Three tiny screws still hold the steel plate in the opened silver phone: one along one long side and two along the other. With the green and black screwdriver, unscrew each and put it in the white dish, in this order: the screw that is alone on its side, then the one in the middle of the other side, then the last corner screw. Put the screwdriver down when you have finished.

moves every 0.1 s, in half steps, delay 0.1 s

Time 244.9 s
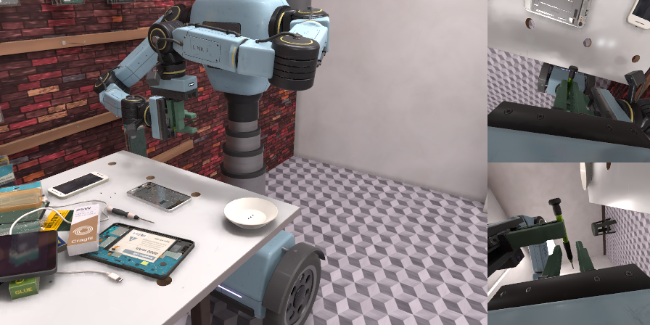C523 R469575493584500446500600500028e388574589 L459575486502600502416501554008e525531454

L528496457500504500500
L505498439500510500500
L468502427498516501500
L432512428498520501500
L408526446497522502500
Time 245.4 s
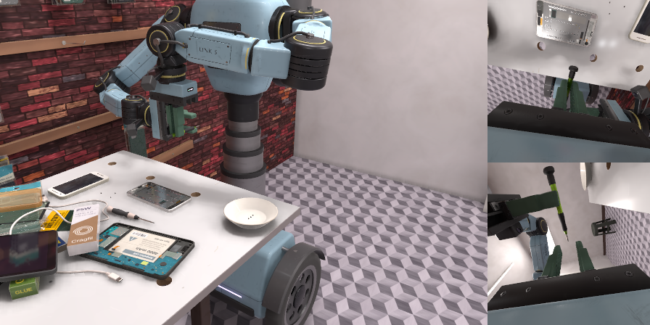C523 R469575493584500446500600500028e388574589 L459575471502600502421500562008e531530453

L396538460497522502500
L392542465498522504500
L392542465498522504500
L392542468498522504500
L405542473495520504500
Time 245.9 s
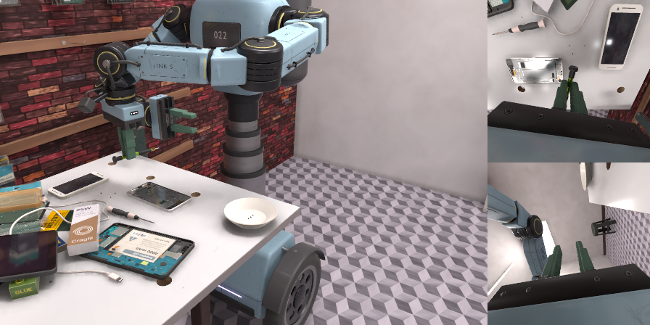C523 R469575493584500446500600500028e388574589 L431585461501600501435500576008e508533461

L427546479497516502500
L452548486497510502500
L476550495
L492546499498502501500
L500536500
